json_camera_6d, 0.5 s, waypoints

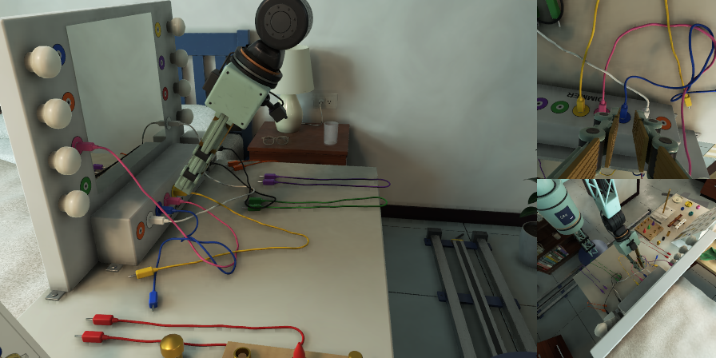R -150 -3 856, -52 74 42, -15 40 -90, 21. Camera 479, -2 -91 -41
{"arm": {"position": [-0.150, -0.003, 0.856], "rotation": [0.839, 0.535, 0.098, -0.150, 0.401, -0.904], "gripper": 0.021}}

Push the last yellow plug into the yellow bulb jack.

{"arm": {"position": [-0.129, -0.015, 0.766], "rotation": [0.817, 0.477, 0.324, 0.131, 0.394, -0.910], "gripper": 0.021}}
